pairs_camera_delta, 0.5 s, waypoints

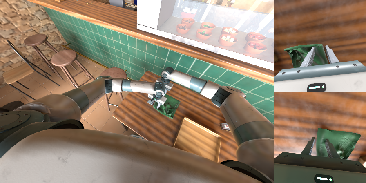R 218 25 851, 1 60 80, 81 46 -35, 48. L 156 117 793, 8 52 85, -81 -46 36, 48. Base. Camera 1542, 0 -53 -85

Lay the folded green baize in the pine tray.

R: position x=+5 y=+13 z=+13 rotation rx=-0.5 ry=+1.4 rz=-0.9 grip=-10 | L: position x=+6 y=+15 z=+13 rotation rx=-0.6 ry=+1.3 rz=-0.3 grip=-8 | base forward=+0 left=+0 turn_left=+0.1
